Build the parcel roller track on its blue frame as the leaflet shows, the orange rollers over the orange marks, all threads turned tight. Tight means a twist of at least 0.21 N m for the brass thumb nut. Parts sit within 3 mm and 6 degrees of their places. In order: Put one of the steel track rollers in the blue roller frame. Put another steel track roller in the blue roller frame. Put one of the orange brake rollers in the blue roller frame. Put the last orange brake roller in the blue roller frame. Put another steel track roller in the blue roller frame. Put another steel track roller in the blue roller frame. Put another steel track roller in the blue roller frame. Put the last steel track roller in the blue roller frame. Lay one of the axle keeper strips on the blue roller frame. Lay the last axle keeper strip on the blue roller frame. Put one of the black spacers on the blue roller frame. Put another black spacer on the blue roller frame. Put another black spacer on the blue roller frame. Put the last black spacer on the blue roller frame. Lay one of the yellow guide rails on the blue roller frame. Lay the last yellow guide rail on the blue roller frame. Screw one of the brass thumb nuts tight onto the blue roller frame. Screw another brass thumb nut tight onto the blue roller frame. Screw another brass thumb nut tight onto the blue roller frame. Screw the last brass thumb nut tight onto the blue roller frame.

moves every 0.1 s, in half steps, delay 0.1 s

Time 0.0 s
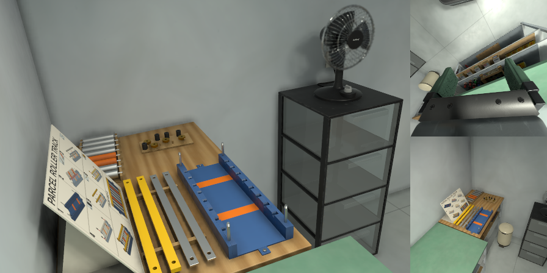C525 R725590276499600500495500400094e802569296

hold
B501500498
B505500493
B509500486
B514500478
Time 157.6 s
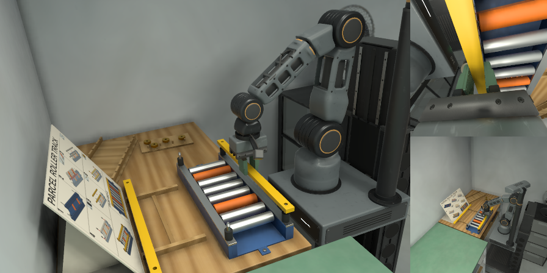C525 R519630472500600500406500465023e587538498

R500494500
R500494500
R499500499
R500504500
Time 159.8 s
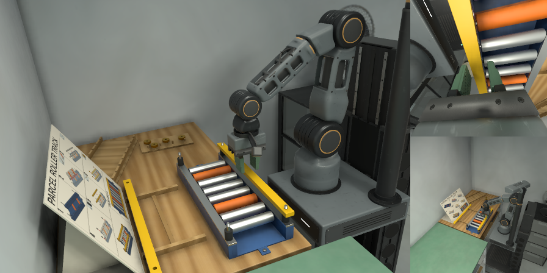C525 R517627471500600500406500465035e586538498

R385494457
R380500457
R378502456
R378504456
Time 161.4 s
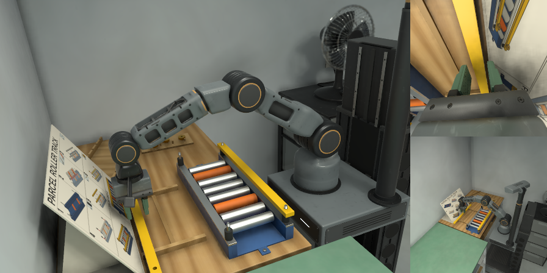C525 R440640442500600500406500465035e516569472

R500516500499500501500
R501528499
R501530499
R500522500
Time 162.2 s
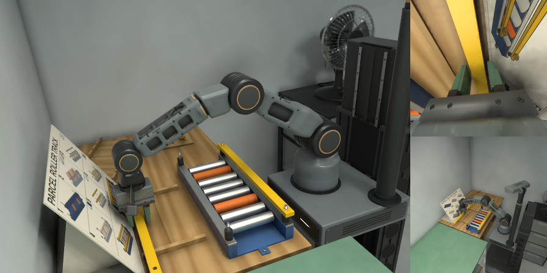C525 R440646442499600499406499465035e515570471

R500500500500500500465
hold
hold
hold
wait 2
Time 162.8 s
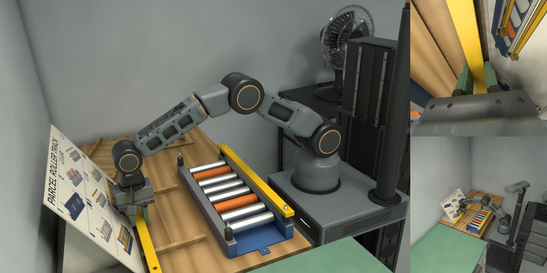C525 R440646442499600499406499465024e515570471

R500496500
R500478500
R501454501
R514428506
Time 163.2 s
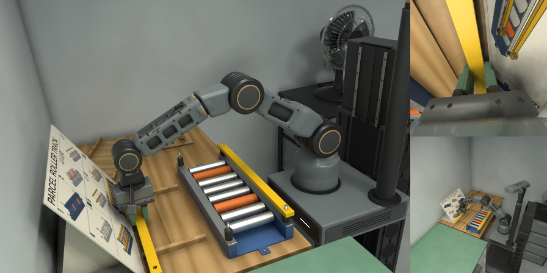C525 R440644442500600499406499465023e516570471

R529414511
R557420520
R583438529
R599462538
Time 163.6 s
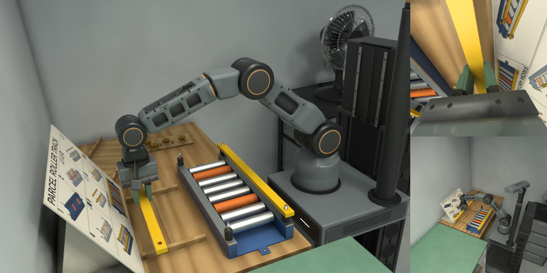C525 R447628445499600499406499465023e524559475

R606482540
R606496540
R604504537
R585512532
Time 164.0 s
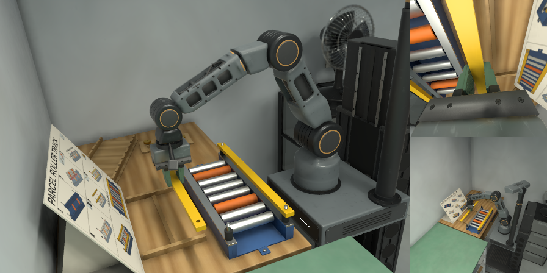C525 R469623453499600499406499465023e544545482

R563518523
R531514512
R510504505
R500500500
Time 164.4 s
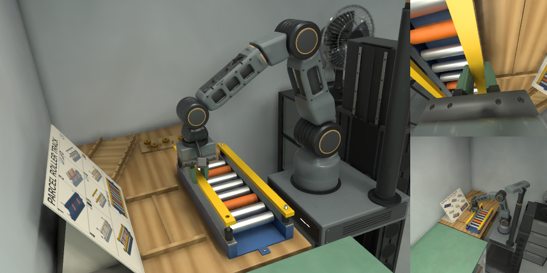C525 R483626458499600499406499465023e555540486

hold
hold
R500504500
R499508501501500499500
R499512501
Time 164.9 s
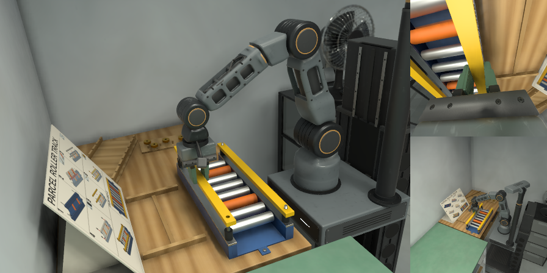C525 R483626458499600499406499465023e554540486

R500514500
R501516501
R500518500
R500518500
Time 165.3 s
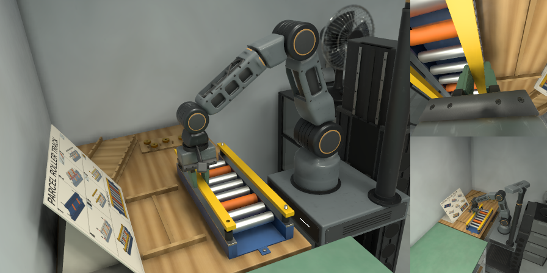C525 R483630459500600500406500465023e553541485

R500516500
hold
R500502500
hold
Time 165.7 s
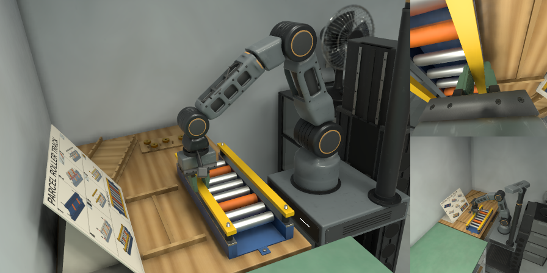C525 R483633459500600500406500465023e551542485

hold
R500500500500500500514
hold
hold
hold
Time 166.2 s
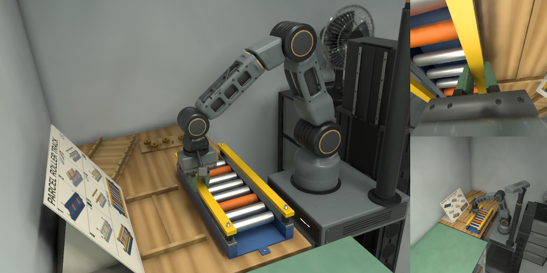C525 R483633459500600500406500465023e551542485

hold
hold
hold
hold
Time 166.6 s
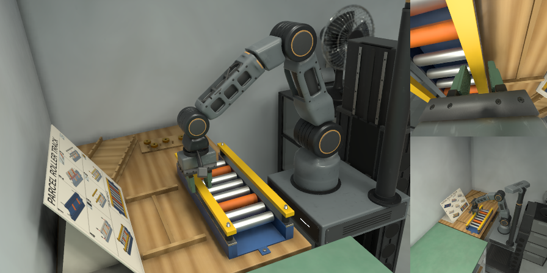C525 R483633459500600500406500465037e551542485

R500490503500498500500
R498468507500496500500
R494458528500480500500
R488464561500456500500
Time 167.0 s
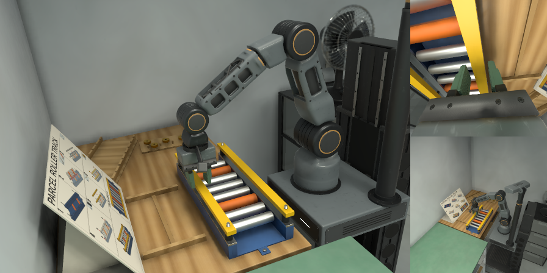C525 R483628460500600500408500462037e553541485

R485474586500436500500
R482482597500428500500
R482490603500424500500
R480494604500422500500
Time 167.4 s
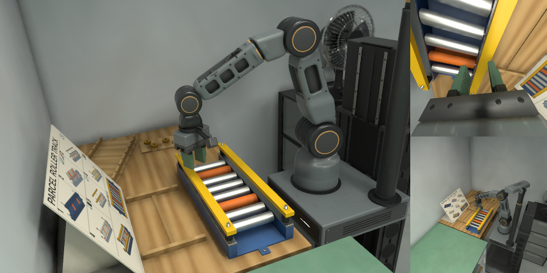C525 R479623479500600500436499424037e556540490

R480496604500422500500
R480498604500422500500
R481498606500420500500
R480500607501418499500
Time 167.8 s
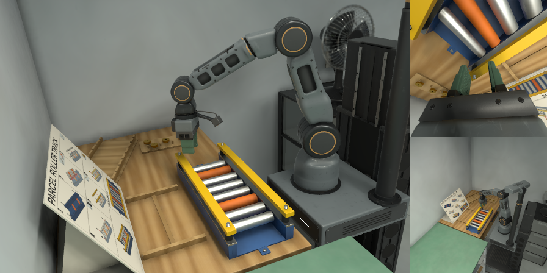C525 R475622501500600499489499401037e553540495

R480500607501418499500
R479502608500418500500
R480504610500418503500
R478508611501418501500
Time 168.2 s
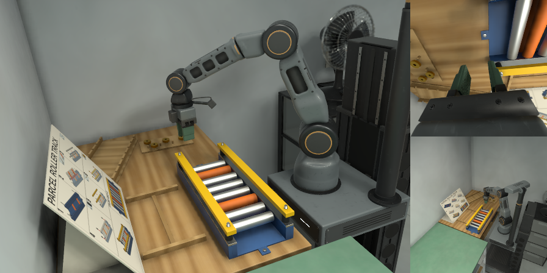C525 R471622525500600499549499413037e547543501

R478510611500418500500
R478514611500418500500
R480520610501418501500
R480526610501416501500
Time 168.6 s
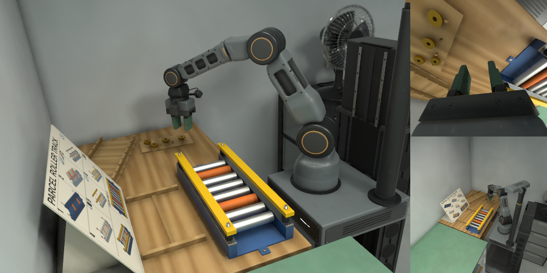C525 R466624549500600499590500457037e539549511

R479538606500420500500
R479554600500424500500
R485564577501440501500
R492566546501464501500
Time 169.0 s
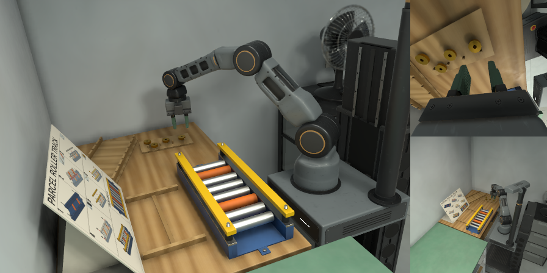C525 R462633571501600499599500513037e530560524

R495550521501484501500
R496526507
hold
R500500497500500500500
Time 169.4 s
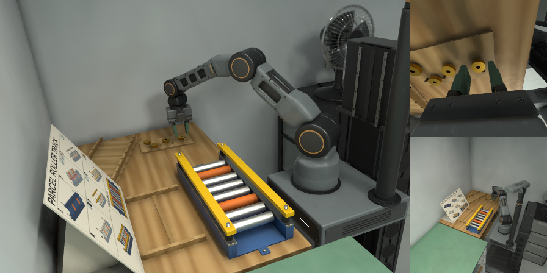C525 R461642576500600500597500525037e526566529

hold
R499508499
R499520499
R499528499
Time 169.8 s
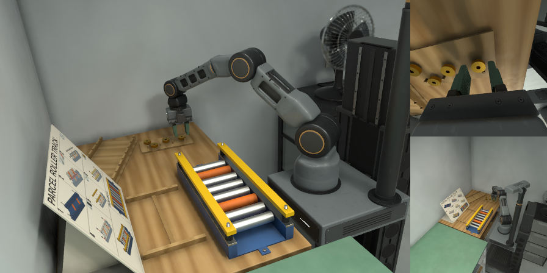C525 R461643575500600500597500525037e526566529

R500526500
R500518500
hold
hold
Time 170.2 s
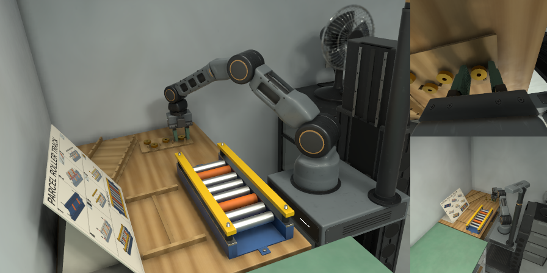C525 R461648575500600500597500525037e525567530

hold
R500500500500500500463
hold
hold
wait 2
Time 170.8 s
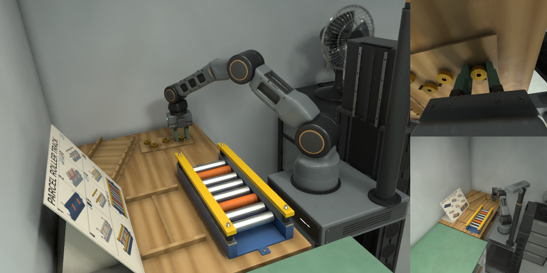C525 R461648575500600500597500525029e525568530

hold
R501484499
R501460499
R509432489500496500500
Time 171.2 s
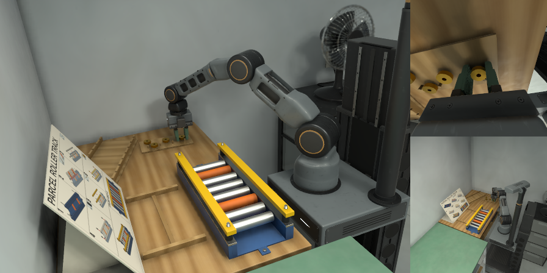C525 R461647575500600500597500525027e525567530

R519412471500490500500
R537412446500480500500
R557430421500472500500
R569454404500468500500
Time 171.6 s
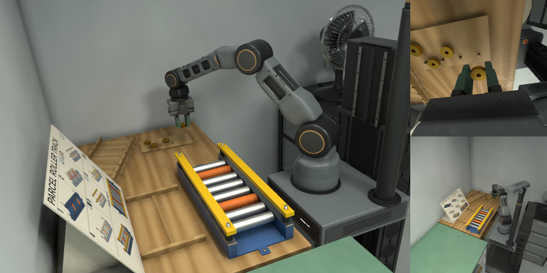C525 R465630569500600500595500532027e532557523

R574472395499464499500
R575488393499462499500
R577496392499462499500
R578498390499462499500
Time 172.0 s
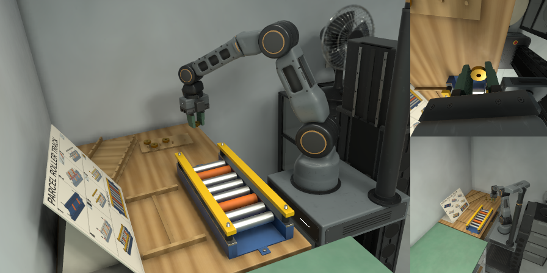C525 R481623547499600501583500556027e550543508

R577500395499464499500
R568506409499468499500
R553518428499474499500
R531520454497484500500
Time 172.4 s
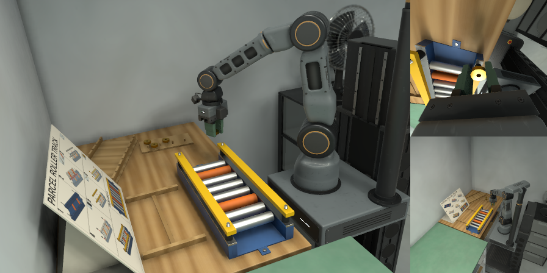C525 R497623525500600501565500576027e568538497

R513510479
hold
R500500500500500500500
hold
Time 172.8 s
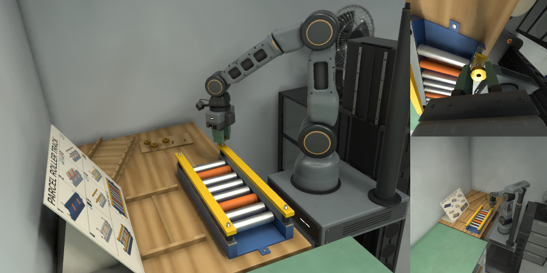C525 R501626519499600500560501580027e572537495

R499504501
R499508501
R501510501
R501508501
R500508500
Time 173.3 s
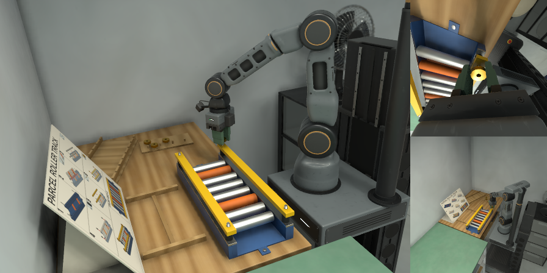C525 R501628519500600500560501580027e572537495

R500508500
R500504500501524499500
R500504500500568500500
R500504500500598500500
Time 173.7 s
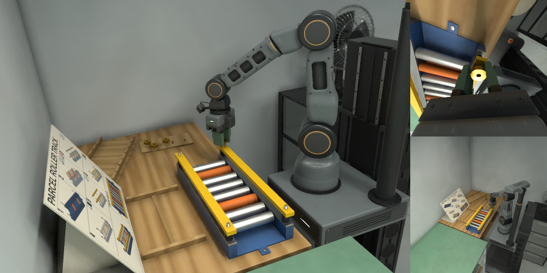C525 R501629519500600500565501576027e571537495

R500504500500608500500
R500504500500610500500
R500504500501610499500
R500504500500608500500
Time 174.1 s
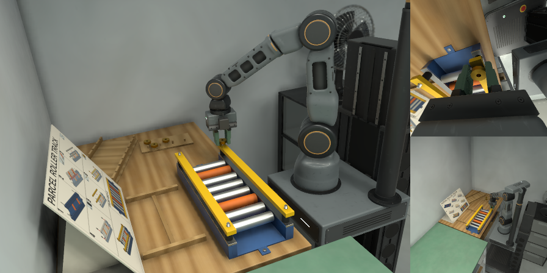C525 R502629519499600500600501509027e571537495

R500504500500608500500
R500504500500610500500
R500504500500610500500
R500504500500610500500
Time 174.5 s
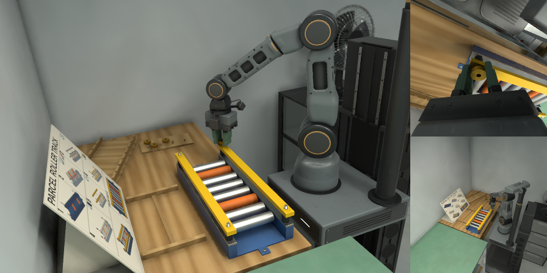C525 R502629519499600500575501434027e571537495

R500504500500610500500
R500504500500610500500
R500504500500608500500
R499504501500610500500
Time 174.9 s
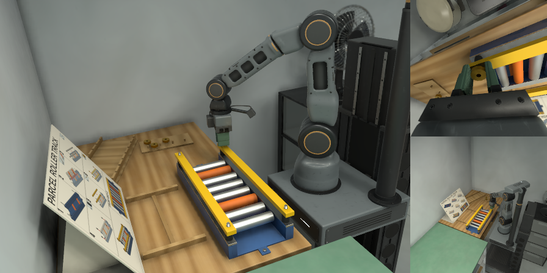C525 R502629519499600500503500400027e572537495

R499504501500610500500
R499504501500610500500
R499504501500610500500
R499504501500610500500
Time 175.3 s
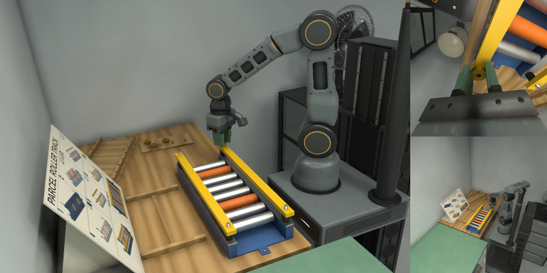C525 R502629519499600500429500429027e571537495

R499504501500608500500
R499504501500610500500
R499504501500610500500
R499504501500610500500
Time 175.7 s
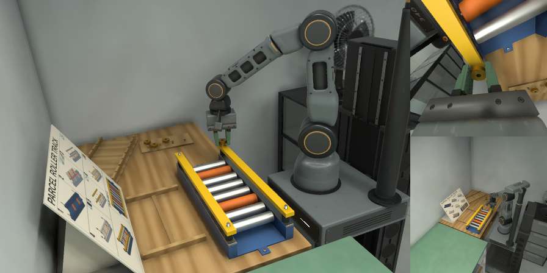C525 R502629519499600500400499503027e571537495

R499504501500610500500
R499504501500610500500
R500504503500610500500
R500504503500608500500
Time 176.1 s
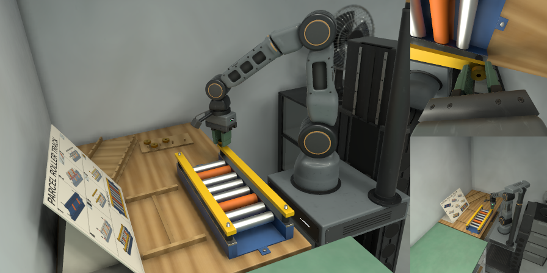C525 R501629519499600500434499575027e571537495

R501504501500610500500
R501504501500586500500
R500504500500542500500
hold
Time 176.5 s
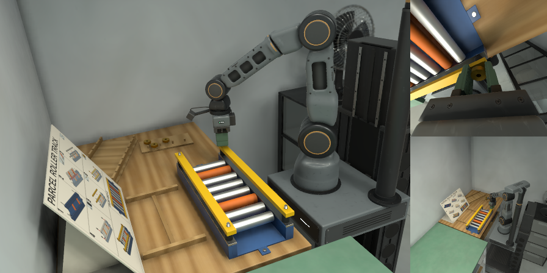C525 R501629519499600500502500600027e571537495

hold
R500504500500500500510
R500504500500500500508
hold
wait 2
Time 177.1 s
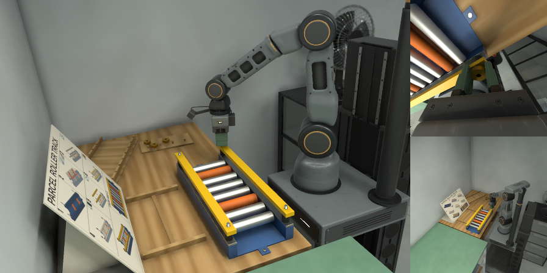C525 R501629519499600500507500600030e571537495

hold
R500498500500494500500
R500498500500458500500
R500498500500418500500
